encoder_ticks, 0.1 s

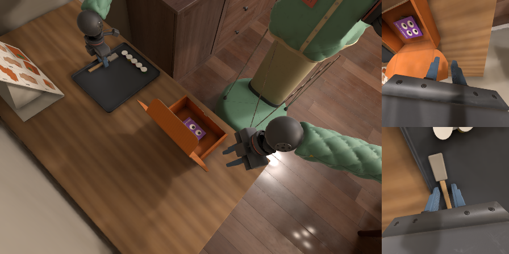R joints 99 66 -122 92 93 -66 27, 760 -572 17, 0 0 -100, 5 100 0, 29. L joints 85 47 -87 112 77 -67 35, 783 118 185, 30 -29 -91, 53 84 -9, 29. Torso joints 622. Base. Camera 1078 120 866, -38 -21 -90, -67 74 11
3177,2800,661,3096,3101,1297,2360,29,3014,2587,1057,3322,2924,1286,2447,29,622,0,0,2048

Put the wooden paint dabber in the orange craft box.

3176,2800,661,3095,3102,1297,2360,7,3014,2587,1057,3322,2924,1286,2447,29,622,0,0,2048
